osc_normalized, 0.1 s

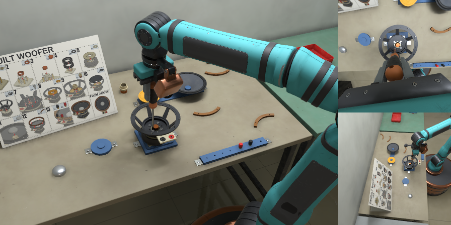R 383 280 224, 3 1 -100, 32 -95 0, 33. Camera -450 467 901, 72 -21 -66, -25 -97 3

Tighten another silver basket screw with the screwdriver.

[0.000, 0.001, -0.014, -0.007, -0.001, 0.008, 0.58]
